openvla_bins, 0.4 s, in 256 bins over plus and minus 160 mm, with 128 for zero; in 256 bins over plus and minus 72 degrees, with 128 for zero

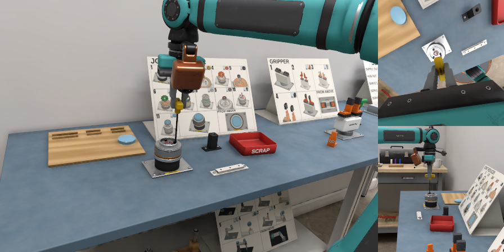R -28 -60 717, -8 92 37, 97 -1 23, 17. Camera 1258, 8 -93 -37

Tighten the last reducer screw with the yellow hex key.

127 128 128 126 150 136 20
